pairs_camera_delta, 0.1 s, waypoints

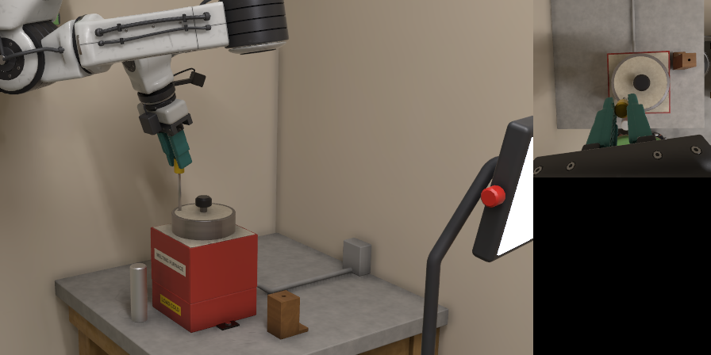R -167 -36 1702, 25 85 47, 69 18 -70, 18. Base. Camera 713, 1 -97 -26

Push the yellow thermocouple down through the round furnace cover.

position x=-1 y=+48 z=+13 rotation rx=+0.2 ry=-0.1 rz=+0.6 grip=-18 | base forward=+0 left=+0 turn_left=+0.0
